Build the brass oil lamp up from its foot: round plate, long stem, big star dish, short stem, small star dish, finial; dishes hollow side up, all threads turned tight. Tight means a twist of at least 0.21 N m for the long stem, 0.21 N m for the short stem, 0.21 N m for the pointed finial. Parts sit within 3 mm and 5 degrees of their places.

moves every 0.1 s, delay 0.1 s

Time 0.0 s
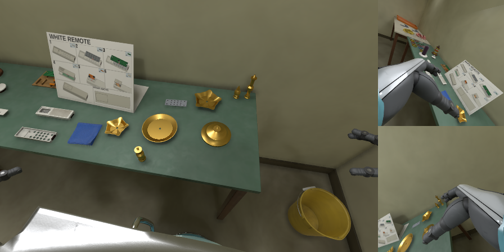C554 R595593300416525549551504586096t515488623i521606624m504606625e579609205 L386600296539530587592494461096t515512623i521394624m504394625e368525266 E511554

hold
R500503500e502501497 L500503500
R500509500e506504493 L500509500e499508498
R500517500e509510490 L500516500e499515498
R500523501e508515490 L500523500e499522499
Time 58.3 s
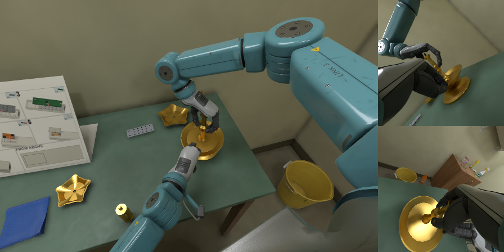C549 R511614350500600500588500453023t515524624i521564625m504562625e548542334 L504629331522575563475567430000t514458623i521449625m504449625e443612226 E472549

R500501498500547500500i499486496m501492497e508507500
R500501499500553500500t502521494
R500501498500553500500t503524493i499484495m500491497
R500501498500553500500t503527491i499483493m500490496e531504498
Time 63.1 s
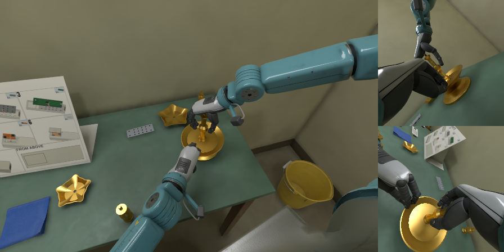C549 R510615349501600500407501536037t515521625i521573625m504573625e594536321 L504629331522574563475567430000t514458623i521449625m504449625e443612226 E472549

R500500500500472500500e500516501
R501501499500467500500e496523503
R501500499500462500500e491523505
R501500499500456500500
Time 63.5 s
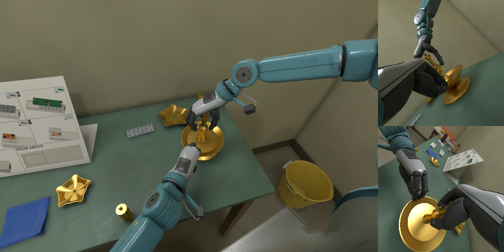C549 R510615350501600500400501492037t515521625i521573625m504573625e593540322 L504629331522574563475567430000t514458623i521449625m504449625e443612226 E472549

R500500500499451500500
R500500500499448500500
R501500500500446500500
R501500500501446500500e454502515
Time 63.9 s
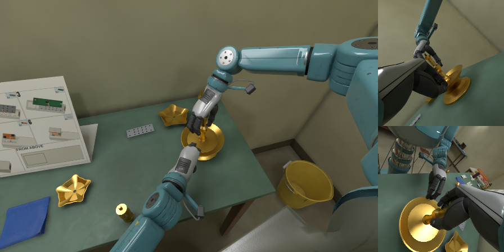C549 R511615349500600500431500428037t515521625i521573625m504573625e581547328 L504629331522574563475567430000t514458623i521449625m504449625e443612226 E472549

R501501501500446499500
R501500502500446499500e452495509
R501500502501446499500
R501499502502446499500t500502499i500495500m500495500e464493503
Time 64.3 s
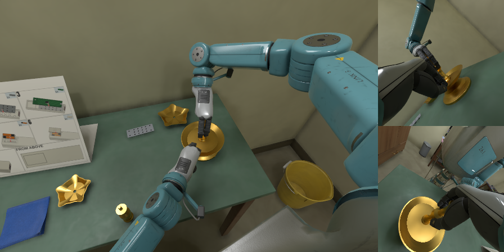C549 R511615349499600499502499400037t515520625i521573625m504573625e562548333 L504629331522574563475567430000t514458623i521449625m504449625e443612226 E472549

R501501502501446499500
R501500503501446499500i500495500m500495500e477492501
R501500502501446499500t499500500i500495500m500495500
R500499502501458499500i500495500m500495500
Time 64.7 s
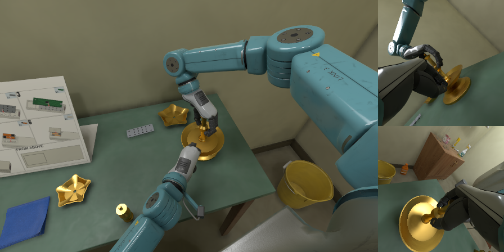C549 R511615350500600499573500432030t516522624i521568625m504568625e549545334 L504629331522574563475567430000t514458623i521449625m504449625e443612226 E472549

R500500501500480500500t500499500i500495500m500495500
R500500501500495500500i501500500m500495500
Rm500495500
Rt500503500i500497499m500499500
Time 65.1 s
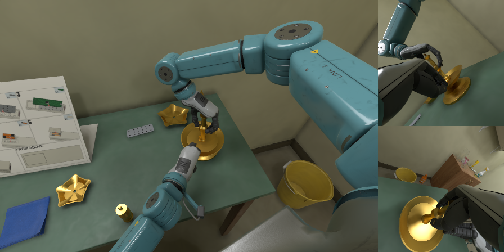C549 R511615350500600499589500455027t515521624i521565626m504562626e548544334 L504629331522574563475567430000t514458623i521449625m504449625e443612226 E472549

Rt501512498i499490498m500497498
R500501500500505500500t502522494i499484495m500494496
R500501500500524500500t502529491i499480493m500490496e501502500
R500501499500543500500t502520495i499486495m500493497
R500501499500552500500t502518495
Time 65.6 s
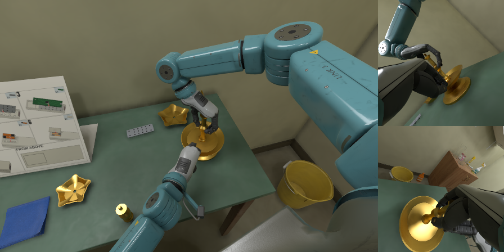C549 R511615350500600500582500442022t515525624i521563625m504561625e548544334 L504629331522574563475567430000t514458623i521449625m504449625e443612226 E472549

R500501499500554500500t503518495m501494497e522506499
R500501499500554500500t504522494i499485495
R500501499500553500500t504521494i499486495
R500501499500553500500t504523493i499485494m501493497e541500495
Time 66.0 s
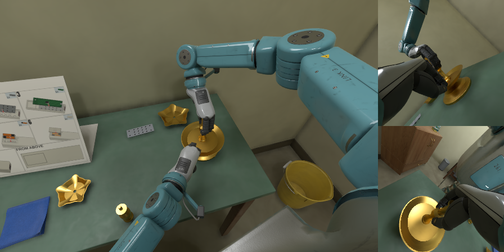C549 R511615350500600500517500401022t514524624i521562625m504561625e556547334 L504629331522574563475567430000t514458623i521449625m504449625e443612226 E472549

R499501499500553500500t505526492i499483494m501492497
R500501499501553500500t505528491i499482493
R500501499501553501500e549495485
R500501499500553501500
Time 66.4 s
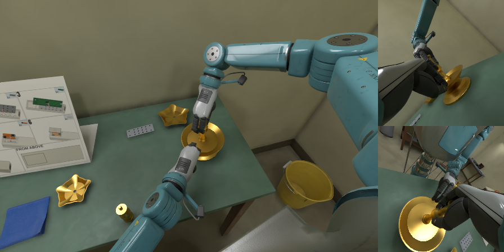C549 R510615350501600500443501418022t514524624i520562625m504561625e574547331 L504629331522574563475567430000t514458623i521449625m504449625e443612226 E472549

R500501499500552501500
R500501499500547500500e531489484
R500501499500541500500
R500501499500537500500
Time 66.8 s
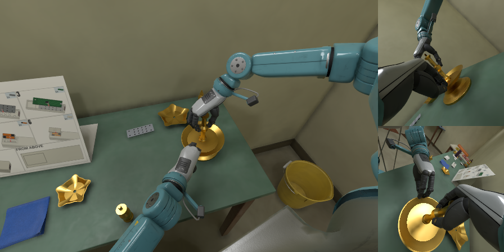C549 R510615350501600500402501480022t513525624i520562625m504562625e591543324 L504629331522574563475567430000t514458623i521449625m504449625e443612226 E472549

R500501498500533500500t507527491i500482493e509489494
R500501498500530500500
R500501498501529500500
R500501497501531500500e501501499
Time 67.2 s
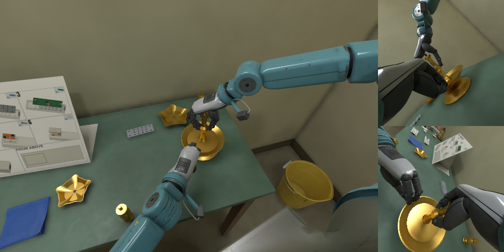C549 R510615350500600500404501530022t513525624i521562625m504562625e595539321 L504629331522574563475567430000t514458623i521449625m504449625e443612226 E472549

R500501498500534500500
R499501498500537500500
R499501498501542500500
R499501499501548500500
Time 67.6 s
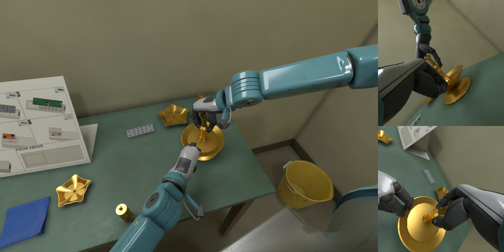C549 R510615350500600499430501572022t513525624i521562625m504562625e595541321 L504629331522574563475567430000t514458623i521449625m504449625e443612226 E472549

R499500499500552500500t508527491m500491496e461508520
R499500499500554500500
R498500499501554499500
R498500499501553499500e451511515
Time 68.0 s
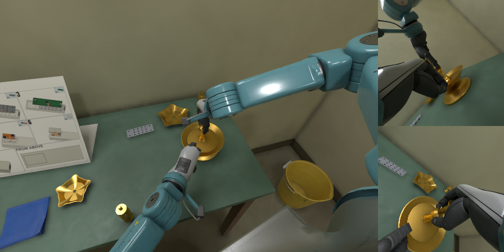C549 R510615351499600499498501600022t514525624i521562625m504562625e582545328 L504629331522574563475567430000t514458623i521449625m504449625e443612226 E472549

R499500499500553499500
R499500499500553499500t506523493i499483494m500493498e457508508
R499500499500553499500t502510498i500493498m500497499e461502506
R499500500500552499500t499500500i500500499m500501500
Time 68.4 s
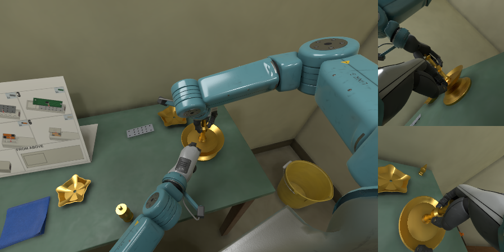C549 R511615351499600499569501572022t515525624i521563625m504562625e563549333 L504629331522574563475567430000t514458623i521449625m504449625e443612226 E472549

R498500500500535499500t499499500i500501500
Rt501498500i500501500m500501500
R499500500501485500500t501498500i500502500m500501500
R499500500500461500500t501496500i499504500m500504500e517488500
